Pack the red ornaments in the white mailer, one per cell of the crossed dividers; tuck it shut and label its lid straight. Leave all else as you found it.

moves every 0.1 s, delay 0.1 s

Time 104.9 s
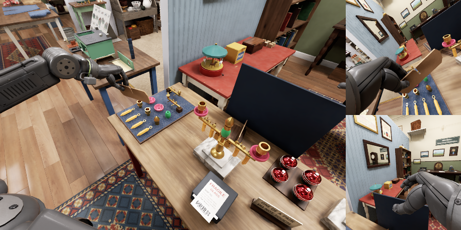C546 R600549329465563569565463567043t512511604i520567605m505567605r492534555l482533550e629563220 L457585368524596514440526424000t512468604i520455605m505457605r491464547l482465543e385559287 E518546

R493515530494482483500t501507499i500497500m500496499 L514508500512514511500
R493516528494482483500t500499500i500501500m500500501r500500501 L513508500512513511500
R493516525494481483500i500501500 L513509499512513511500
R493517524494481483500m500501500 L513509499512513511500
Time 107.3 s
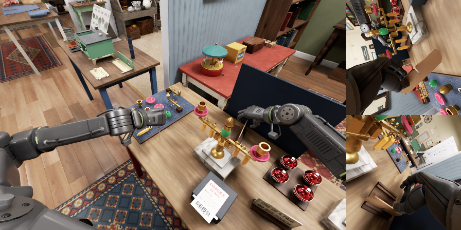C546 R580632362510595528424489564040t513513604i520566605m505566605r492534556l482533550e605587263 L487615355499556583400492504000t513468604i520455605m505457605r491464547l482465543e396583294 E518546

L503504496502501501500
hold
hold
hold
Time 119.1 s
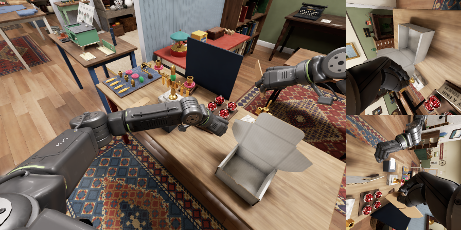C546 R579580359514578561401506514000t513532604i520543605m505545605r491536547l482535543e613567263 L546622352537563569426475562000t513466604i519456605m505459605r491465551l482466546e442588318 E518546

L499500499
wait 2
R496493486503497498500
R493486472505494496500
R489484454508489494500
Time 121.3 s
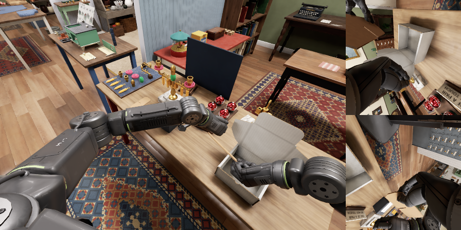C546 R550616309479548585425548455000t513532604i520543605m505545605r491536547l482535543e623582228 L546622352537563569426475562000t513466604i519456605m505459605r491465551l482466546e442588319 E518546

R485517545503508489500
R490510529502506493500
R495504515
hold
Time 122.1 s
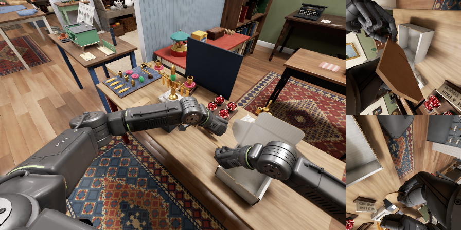C546 R545623325493546589430561463000t513532604i520543605m505545605r491536547l482535543e614592243 L546622352537563569426475562000t513466604i519456605m505459605r491465551l482466546e442588319 E518546

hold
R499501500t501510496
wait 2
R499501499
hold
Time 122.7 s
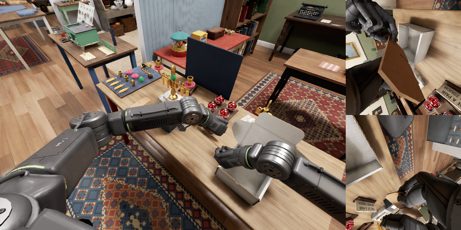C546 R545623325493546589430561463000t513533604i520543605m505545605r491536547l482535543e614592244 L546622352537563569426475562000t513466604i519456605m505459605r491465551l482466546e443588319 E518546

hold
L488497509495499501500t500500499i500499500m500499500
L475494520489499501500t500508501i501491501m500491501r500500501l500500501
L459493533484500500500t500516501i500487501m501481501r500500502l500500502
L450496539482501498500t500518501i500484500m500485500
L444507534488504496500i500487500m500486500r500500502
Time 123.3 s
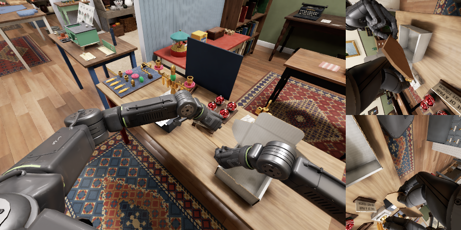C546 R545623325493546589430561463000t513533604i520543605m505545605r491536547l482535543e614593244 L537620358536571561426482564016t513476605i520447606m506447606r491465552l482466547e437585319 E518546

L443521522497506494500l500500501
L449537501508504496500
L458548484515500499500r500500501
L470548473516497503500l501500501
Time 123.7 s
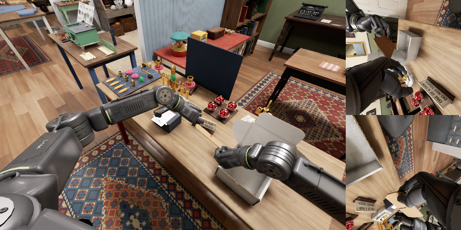C546 R545623325493546589430561463000t513533604i520543605m505545605r491536547l482535543e614592243 L520627364542570557428488568035t513485604i520437605m506437605r491465554l481466548e425589313 E518546

L480542472514496504500
L489527479r500501501
L495515488504498502500l500501501
hold
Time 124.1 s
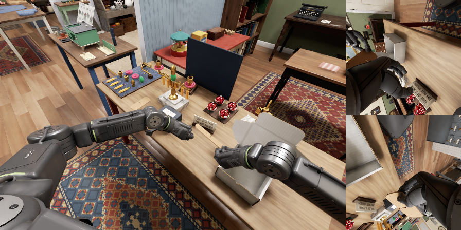C546 R545623325493546589430561463000t513533604i520543605m505545605r491536547l482535543e614593244 L514640357537563568426476563036t513485604i520436605m506437606r491465555l482466549e418592308 E518546

hold
hold
Rt503509497i498493497m500496498
hold
hold
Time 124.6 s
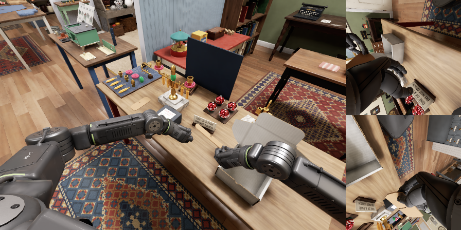C546 R545623325493546589430561463000t513532604i520542605m505545605r491536547l482535543e614593244 L513640357537563569426475562036t513485604i520436605m506437606r491466555l482467550e418592308 E518546

hold
hold
B501502499
B504508497
B508516495
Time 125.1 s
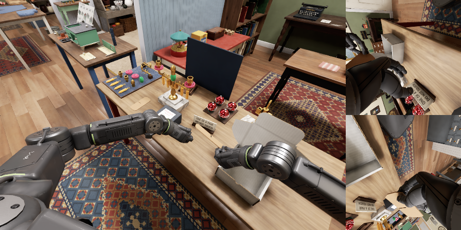C546 R545623325493545589430561464000t513532604i520542605m505545605r491536547l482535543e613593244 L513640357536563569426475562036t513485604i520436605m506437606r491466555l482467550e417593308 E518546

B512524492
B516532489
L498501501 B520540486
B524547484
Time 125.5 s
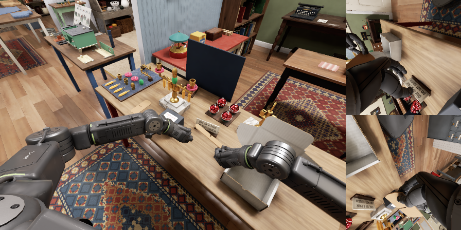C546 R545623326493546589430561463000t513532604i520542605m505545605r491536547l482535543e613593245 L513640357536563569426475562036t513485604i520436605m506437606r491466555l482467550e417593308 E518546

B526553482
B529557480
B531561479
B532563478
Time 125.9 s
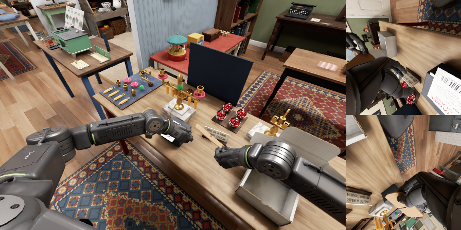C546 R545623325493546589430561463000t513532604i520542605m505545605r491536547l482535543e614593244 L514640357537563569426475562036t513485604i520436605m506437606r491466555l482467550e418593308 E518546

B533565478
B533565477
B533564478
B532562478
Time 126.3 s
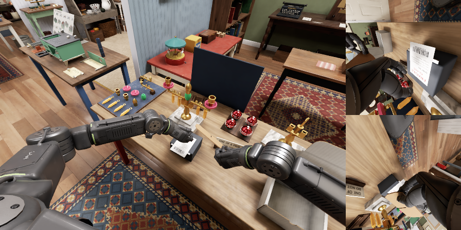C546 R545623325493546589430561463000t513532604i520542605m505545605r491536547l482535543e614592244 L514640357537563569426475562036t513485604i520436605m506437606r491466555l482467550e418592308 E518546

B530559480
B528555481
B525549483
B522543485
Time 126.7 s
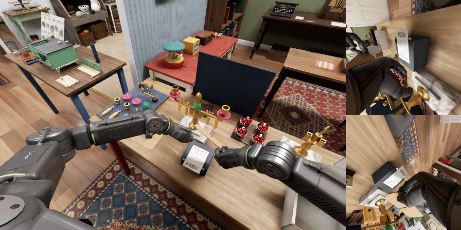C546 R545623325494546589430561463000t513532604i520542605m505545605r491536547l482535543e617592242 L514640357537563569426475562036t513485604i520436605m506437606r491466555l482467550e420592305 E518546

B518536487
B514529490
B510520493
B506512496
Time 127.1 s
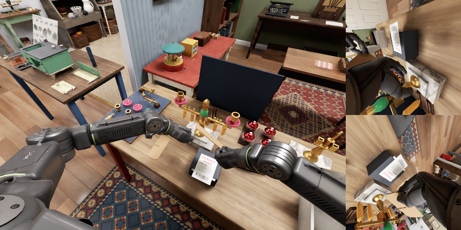C546 R545623325494546589430561463000t513532604i520542605m505545605r491536547l482535543e615592243 L514640356537563569426475563036t513485604i520436605m506437606r491466555l482467550e419592307 E518546

hold
hold
hold
hold
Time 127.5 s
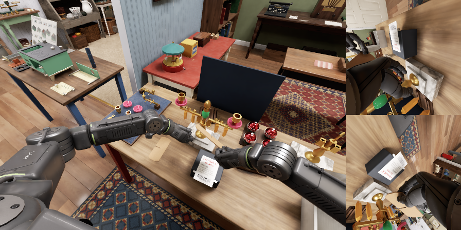C546 R545623325493546589430561464000t513532604i520542605m505545605r491536547l482535543e614593244 L514640357537563569426475562036t513485604i520436605m506437606r491466555l482467550e418592308 E518546

hold
L486509502499500501500
L472516503497501503500
L455525504497501505500
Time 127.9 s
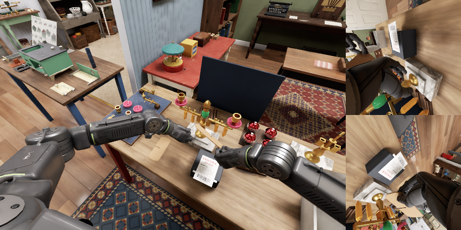C546 R545623325493546589430561463000t513532604i520542605m505545605r491536547l482535543e614593243 L510642357536564568426475563036t513485604i520436605m506437606r491466555l482467550e416592307 E518546

L445530504497501506500
L439534504498501508500
L439534504499501509500
L445531503500501510500
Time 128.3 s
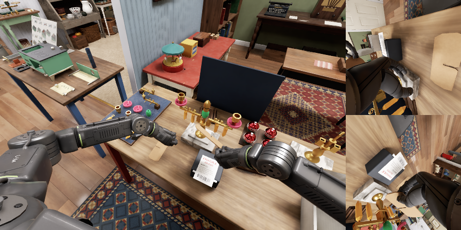C546 R545623325493546589430561463000t513532604i520542605m505545605r491536547l482535543e614593244 L492652359532568566430471565036t513485604i520436605m506437606r491466555l482467550e409591302 E518546

L454526501500501509500
L470517500
L484509499500500504500
hold
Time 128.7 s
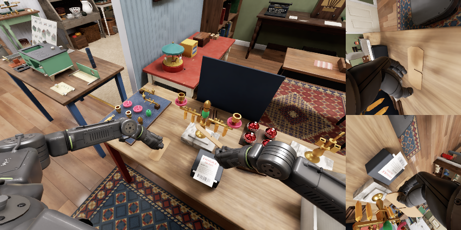C546 R545623325493546589430561463000t513532604i520542605m505545605r491536547l482535543e614593244 L480659359527571565432466565036t513485604i520436605m506437606r491466555l482467550e406590300 E518546

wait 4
L501500499
hold
hold
L501501499
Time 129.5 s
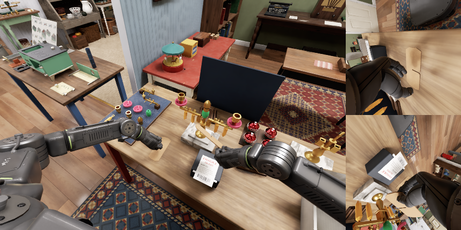C546 R545623325493546589430561463000t513532604i520542605m505545605r491536547l482535543e614593244 L480659359526571565433465565036t513485604i520436605m506437606r491466555l482467550e405590300 E518546

hold
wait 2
L505509506
L509517512
L510521513
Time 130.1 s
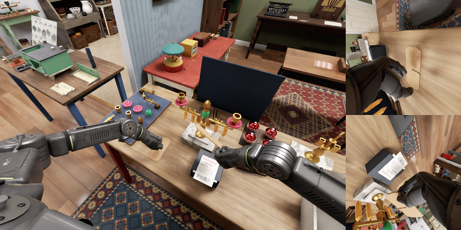C546 R545623325493546589430561463000t513532604i520542605m505545605r491536547l482535543e614593244 L480660360526571565433465565036t513485604i520436605m506437606r491466555l482467550e406590300 E518546

L507520508
L500516498501500500500
L494511489
L488507481
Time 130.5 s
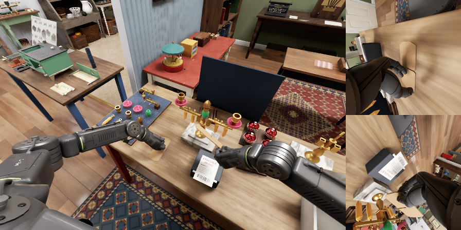C546 R545623325493546589430561463000t513532604i520542605m505545605r491536547l482535543e614593243 L482666363527571566433465565035t513485604i519438605m506437606r491466555l482467550e411595301 E518546

L485505475
L483504473i501495501e478489489
L482504471i502494501
L482503471i502493501
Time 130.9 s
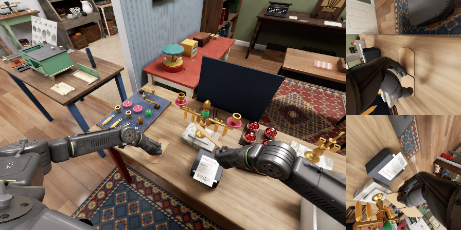C546 R545623325493546589430561463000t513532604i520542605m505545605r491536547l482535543e614593244 L477667355527570566433464565034t513485604i518441605m506437606r491466555l482467550e404592298 E518546

L481503470i503492501
L482503471i503491501
L483503473
L487504480i503490501
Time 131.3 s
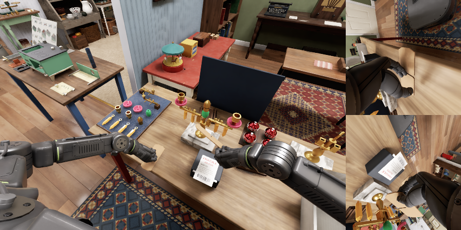C546 R545623325493546589430561463000t513532604i520542605m505545605r491536547l482535543e614592244 L472667346527570566432465565034t513485604i519440605m506437606r491466555l482467550e398588293 E518546

Li504490501
Li504489501
hold
Li504488501
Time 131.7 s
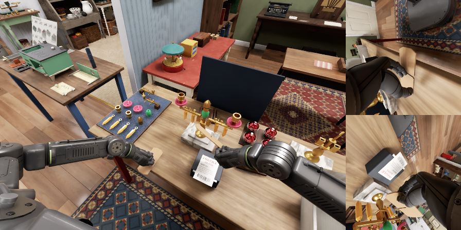C546 R545623325493546589430561463000t513532604i520542605m505545605r491536547l482535543e614593244 L470667343527570566432465565034t513485604i519440605m506437606r491466555l482467550e396587292 E518546

Li505487501
R503500497499501501500 L496503494
R509498492496503504500 L492502488i505486501
R515496486493506507500 L490494482501501501500
R519495482490508509500 L493482480504503501500i505487500
R521494480489509510500 L497472477509506502500
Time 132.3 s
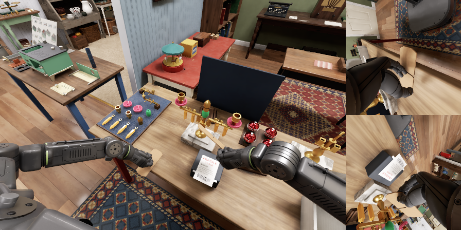C546 R547622323494549587427557463000t513532604i520542605m505545605r491536547l482535543e616591242 L469666341527570566433465565036t513485604i520436606m506437606r491466555l482467550e394585290 E518546

R521494480489509511500 L502468474514509502500i500499500
R520494479489510511500 L504471470518512502500i497508500
R519494479489511511500 L505476469520513502500i496510500
R517494479489511510500 L503481470521514502500
